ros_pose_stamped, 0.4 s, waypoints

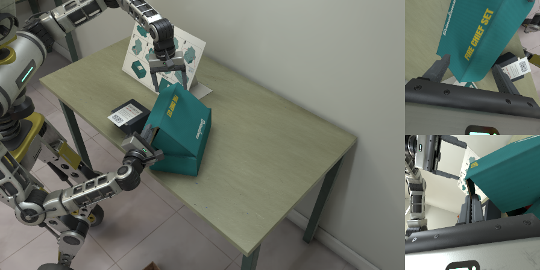R 469 -1 966, 10 100 0, 58 -5 -82, 2. L 518 151 1028, 9 -7 -99, -99 -14 -8, 87. Base. Camera 747 -854 1818, -8 70 -71, 99 11 -1
right_pose: {position: {x: 0.4687, y: -0.0012, z: 0.9660}, orientation: {x: -0.682, y: -0.181, z: -0.247, w: 0.664}}
right_gripper: {position: 0.0018}
left_pose: {position: {x: 0.5182, y: 0.1514, z: 1.0280}, orientation: {x: -0.753, y: 0.656, z: -0.056, w: 0.005}}
left_gripper: {position: 0.0870}
base: {forward: 0.0000, left: 0.0000, turn_left: 0.000}

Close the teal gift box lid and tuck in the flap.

right_pose: {position: {x: 0.4738, y: -0.0016, z: 0.9555}, orientation: {x: -0.656, y: -0.262, z: -0.324, w: 0.629}}
right_gripper: {position: 0.0000}
left_pose: {position: {x: 0.5106, y: 0.0570, z: 0.9757}, orientation: {x: -0.675, y: 0.738, z: -0.006, w: 0.007}}
base: {forward: -0.0001, left: 0.0000, turn_left: 0.000}
